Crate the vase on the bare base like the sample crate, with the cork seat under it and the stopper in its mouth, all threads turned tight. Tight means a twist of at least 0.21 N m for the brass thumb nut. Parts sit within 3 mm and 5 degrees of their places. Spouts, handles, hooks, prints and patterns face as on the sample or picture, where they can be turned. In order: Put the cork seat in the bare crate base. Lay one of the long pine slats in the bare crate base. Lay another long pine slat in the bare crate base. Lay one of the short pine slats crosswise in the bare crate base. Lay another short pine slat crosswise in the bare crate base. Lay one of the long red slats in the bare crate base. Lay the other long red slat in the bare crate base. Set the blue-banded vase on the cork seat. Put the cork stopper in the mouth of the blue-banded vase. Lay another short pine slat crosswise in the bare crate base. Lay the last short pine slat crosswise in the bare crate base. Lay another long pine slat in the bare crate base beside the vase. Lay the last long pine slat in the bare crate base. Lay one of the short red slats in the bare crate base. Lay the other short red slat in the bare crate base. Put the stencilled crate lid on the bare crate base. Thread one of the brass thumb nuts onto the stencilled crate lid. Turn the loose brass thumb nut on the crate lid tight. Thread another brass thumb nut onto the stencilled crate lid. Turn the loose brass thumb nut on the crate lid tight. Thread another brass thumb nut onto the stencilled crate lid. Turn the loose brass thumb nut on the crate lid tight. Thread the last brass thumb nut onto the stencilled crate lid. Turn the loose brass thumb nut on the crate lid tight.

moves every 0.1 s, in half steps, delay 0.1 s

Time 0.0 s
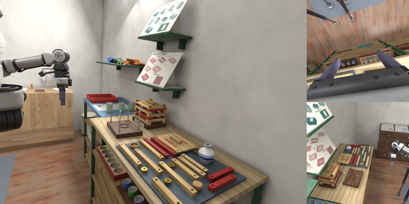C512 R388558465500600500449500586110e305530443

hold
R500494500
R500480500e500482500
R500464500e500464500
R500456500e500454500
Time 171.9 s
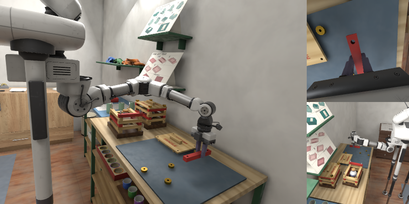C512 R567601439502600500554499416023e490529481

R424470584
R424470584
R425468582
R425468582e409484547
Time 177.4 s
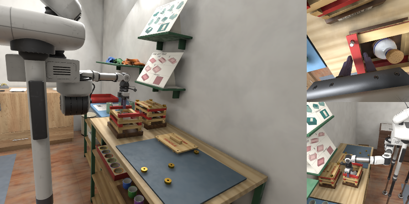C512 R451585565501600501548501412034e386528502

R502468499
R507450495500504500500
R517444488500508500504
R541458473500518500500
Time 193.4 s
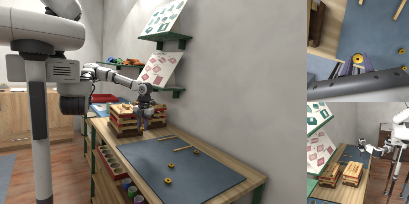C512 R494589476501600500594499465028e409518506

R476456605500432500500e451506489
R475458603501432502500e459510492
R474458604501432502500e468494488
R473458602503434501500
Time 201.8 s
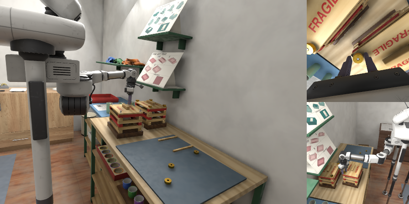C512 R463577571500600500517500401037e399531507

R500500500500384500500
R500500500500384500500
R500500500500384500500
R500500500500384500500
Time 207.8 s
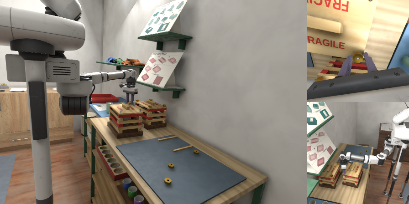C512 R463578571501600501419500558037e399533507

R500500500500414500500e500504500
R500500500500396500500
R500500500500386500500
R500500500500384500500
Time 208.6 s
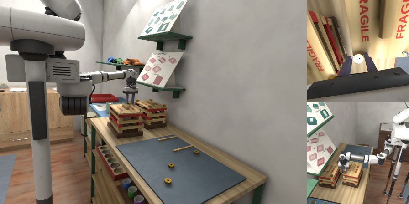C512 R463578571500600501426501432037e399532507

R500500500500382500500
R500500500500384500500
R498500501500384500500
R500500500500384500500
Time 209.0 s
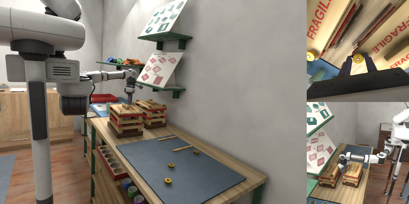C512 R463578571500600501501501400037e399531507

R500500500500384500500
R500500500500384500500
R500500500500384500500
R500500500500384500500
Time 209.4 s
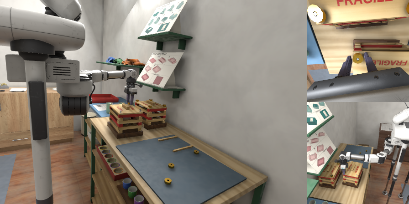C512 R463578571500600501575500433037e399529507

R500500500500384500500
R500500500500384500500
R500500500500384500500e499496498
R500500500500384500500
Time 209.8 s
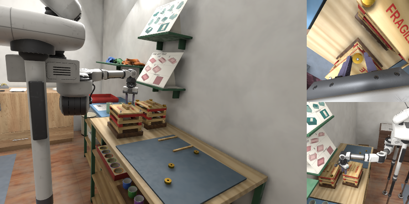C512 R463578571500600500598500520037e399527506

R500500500500384500500
R500500500500384500500
R500500500500384500500
R500500500500386500500
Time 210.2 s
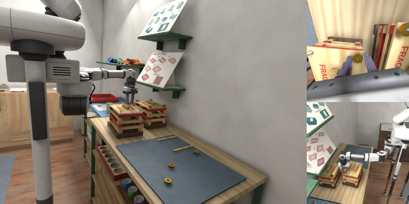C512 R463578571501600501551499586037e399525506

R500500500500402500500
R499500498500424500481
R500500500500456500500
hold
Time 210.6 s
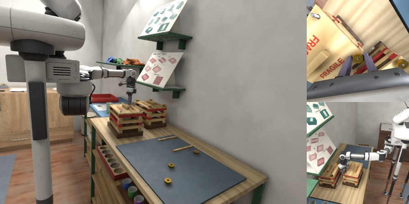C512 R463578571501600501494499600037e399523505

hold
R500500500500500500500
hold
R500500500500504500500
R500500500500528500500
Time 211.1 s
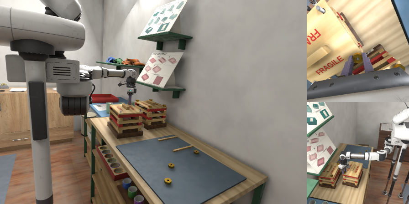C512 R463578571501600501486499599027e400522505

R500500500500556500500
R500500500500586500500
R500500500500606500500
R500500500500614500500
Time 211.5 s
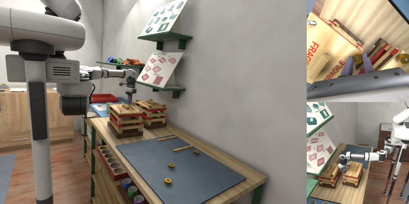C512 R463578571501600501522499597027e399524506

R500500500500616500500
R500500500500616500500
R500500500500616500500
R501500502500616500500
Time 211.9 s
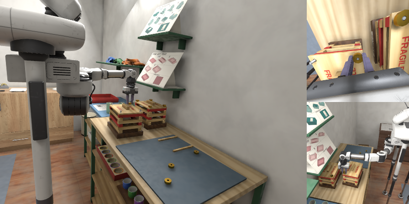C512 R463578571500600500587499550027e399526506

R501500502500618500500
R501500502500618500500
R501500502500616500500
R503500501500616500500
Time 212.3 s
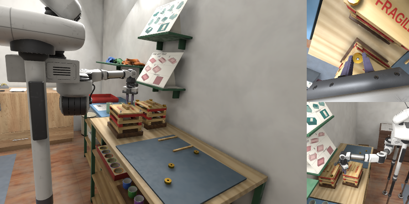C512 R462578571500600500591500459027e399529507

R503500501500616500500
R503500501500616500500
R503500501500618500500
R503500501500618500500
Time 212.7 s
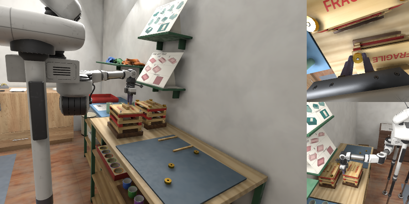C512 R462578571500600500542500409027e399530507

R503500501500616500500
R503500501500616500500
R503500501500618500500
R502500499500618500500
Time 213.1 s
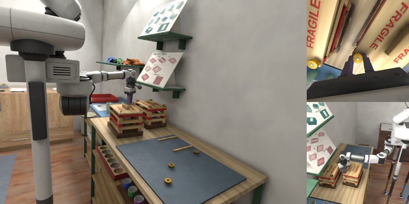C512 R462578571500600501451501413027e399531507

R502500499500616500500
R502500499500616500500
R502500499500616500500
R502500499500618500500
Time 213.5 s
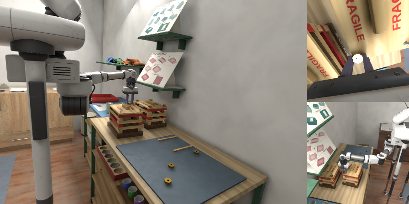C512 R462578571500600501403500478027e399533507

R502500499500614500500
R502498499500598500500
R502498499500576500500
R502498499500544500500
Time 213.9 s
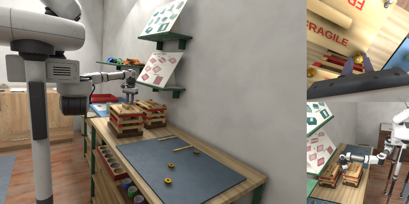C512 R462578571500600501410500544027e399533507

R500498500500518500500
hold
hold
hold
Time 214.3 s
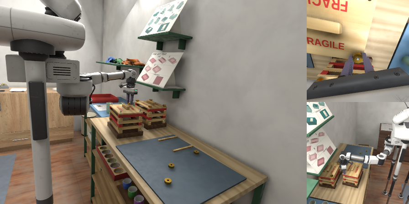C512 R462578571501600501421500561027e399533507

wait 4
R502496499500500500510
hold
hold
hold
R500498500
hold
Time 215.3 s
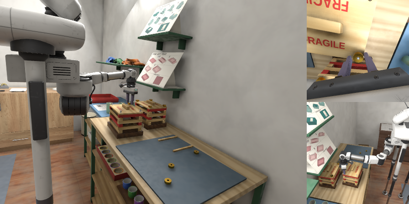C512 R463577571501600501421500561037e399533507

R498502501500484500500
R500500500500458500500
R500500500500428500500e500502500
R500500500500402500500
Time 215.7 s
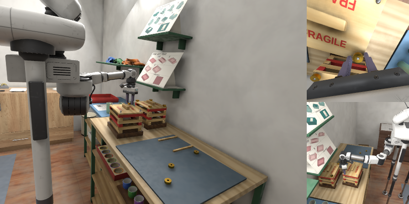C512 R463578571500600501407500537037e399533507

R500500500500388500500
R500500500500384500500
R500500500500382500500
R500500500500382500500
